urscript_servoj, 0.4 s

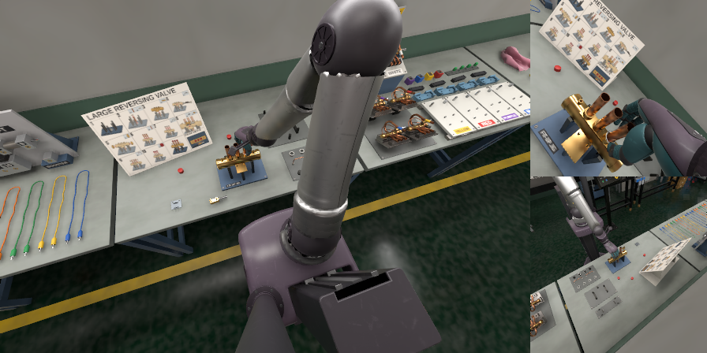R joints 17 27 24 130 -4 -13 -14, 469 75 170, 4 1 -100, 95 32 4, 33, tips 15 23 125, 21 71 126, 4 71 126, -13 71 122, -28 73 109. Torso joints 813. Base. Camera 3 135 822, 44 -14 -89, -30 -95 0
servoj([0.2981, 0.4700, 0.4120, 2.2642, -0.0694, -0.2237, -0.2449])
rq_move(168)
set_thumb([0.015, 0.023, 0.125])
set_index([0.021, 0.071, 0.126])
set_middle([0.004, 0.071, 0.126])
set_ring([-0.013, 0.071, 0.122])
set_little([-0.028, 0.073, 0.109])
set_torso([0.813])
set_base([0.000, 0.000, 0.0000])

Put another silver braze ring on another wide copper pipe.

servoj([0.5787, 0.3218, 0.6777, 2.2508, -0.1368, -0.0183, -0.1842])
rq_move(167)
set_base([0.000, 0.000, 0.0002])
